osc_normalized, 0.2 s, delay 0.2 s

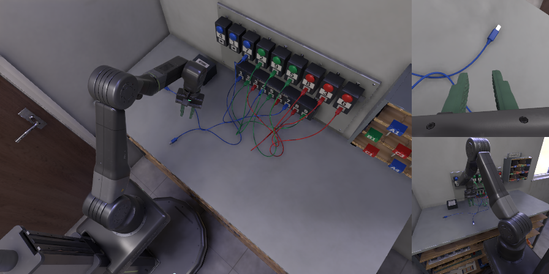R 537 99 142, -40 6 -92, -47 84 26, 30. Base. Camera 230 -451 1145, 25 37 -90, 66 -74 -12

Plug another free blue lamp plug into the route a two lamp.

[-0.090, 0.017, -0.092, -0.153, 0.183, -0.256, 0.46, 0.000, 0.000, 0.000]
